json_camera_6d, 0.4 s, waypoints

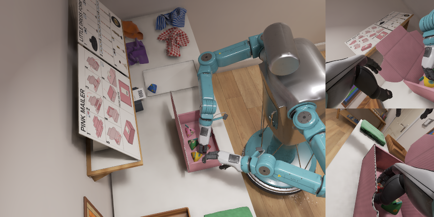R 212 191 1582, 12 59 80, -34 78 -52, 33, tips 15 20 125, 21 69 124, 4 68 125. L 212 226 1321, -45 39 81, 85 46 25, 66, tips 15 -7 125, 21 -87 126, 4 -87 125. Base. Camera 2213, -12 -58 -80
{"right": {"position": [0.212, 0.191, 1.582], "rotation": [0.933, 0.210, -0.290, -0.339, 0.781, -0.524], "gripper": 0.033, "thumb": [0.015, 0.020, 0.125], "index": [0.021, 0.069, 0.124], "middle": [0.004, 0.068, 0.125]}, "left": {"position": [0.212, 0.226, 1.321], "rotation": [0.276, -0.798, 0.536, 0.852, 0.462, 0.248], "gripper": 0.066, "thumb": [0.015, -0.007, 0.125], "index": [0.021, -0.087, 0.126], "middle": [0.004, -0.087, 0.125]}, "base": [0.000, 0.000, 0.000]}

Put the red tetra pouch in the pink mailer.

{"right": {"position": [0.212, 0.192, 1.584], "rotation": [0.934, 0.209, -0.291, -0.338, 0.785, -0.519], "gripper": 0.050, "thumb": [0.015, 0.012, 0.124], "index": [0.021, 0.081, 0.125], "middle": [0.004, 0.081, 0.125]}, "left": {"position": [0.211, 0.226, 1.321], "rotation": [0.276, -0.798, 0.536, 0.852, 0.462, 0.248], "gripper": 0.066, "thumb": [0.016, -0.006, 0.125], "index": [0.021, -0.088, 0.126], "middle": [0.004, -0.088, 0.125]}, "base": [0.000, 0.000, 0.000]}
